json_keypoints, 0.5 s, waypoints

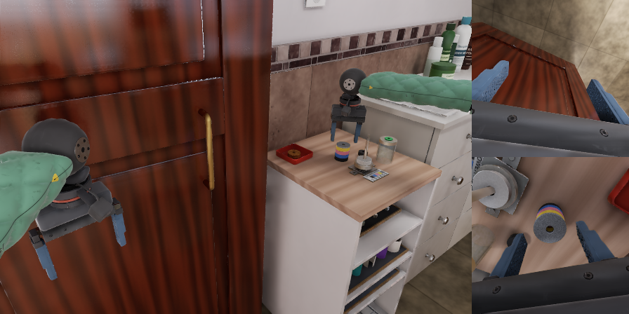R 826 -611 85, 0 0 -100, 79 62 0, 70. L 751 313 171, 0 0 -100, 0 100 0, 110. Base. Camera 244 397 596, 67 -57 -47, -65 -76 -1
{"right": {"points": [825.6, -611.2, 204.7, 790.2, -638.8, 84.7, 860.8, -583.4, 84.7]}, "left": {"points": [751.3, 312.6, 291.3, 751.1, 377.7, 171.4, 751.1, 247.7, 171.2]}, "base": [0.0, 0.0, 0.000]}

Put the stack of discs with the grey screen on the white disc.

{"right": {"points": [825.2, -611.9, 138.0, 789.8, -639.5, 18.0, 860.4, -584.1, 18.0]}, "left": {"points": [751.3, 312.7, 291.2, 751.2, 377.7, 171.2, 751.2, 247.7, 171.1]}}
